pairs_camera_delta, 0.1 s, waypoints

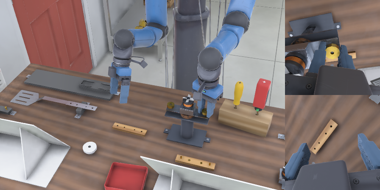R -94 1 1383, -12 94 34, -42 -35 84, 94. L 226 57 1263, 5 77 64, 75 40 -53, 26. Base. Camera 1009, -5 -77 -64

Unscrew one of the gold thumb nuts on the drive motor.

R: position x=-1 y=+1 z=+0 rotation rx=+0.0 ry=+0.2 rz=+0.1 | L: position x=+0 y=+0 z=+0 rotation rx=+0.0 ry=+0.2 rz=+0.1 grip=+9 | base forward=+0 left=+0 turn_left=+0.0
